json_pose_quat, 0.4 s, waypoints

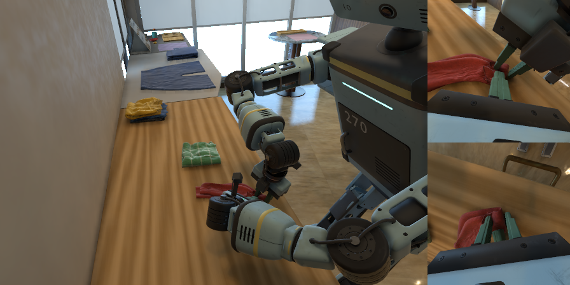R 374 -66 820, 11 -23 -97, -44 86 -26, 29. L 407 -57 825, -66 -55 -51, -64 77 -1, 0. Base. Camera 652 506 1445, -18 -82 -55, -97 24 -4
{"right": {"position": [0.374, -0.066, 0.820], "rotation": [0.026, -0.232, 0.964, -0.127], "gripper": 0.029}, "left": {"position": [0.407, -0.057, 0.825], "rotation": [0.466, 0.294, -0.817, 0.172], "gripper": 0.000}, "base": [0.000, 0.000, 0.000]}

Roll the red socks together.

{"right": {"position": [0.375, -0.067, 0.818]}, "left": {"gripper": 0.003}}
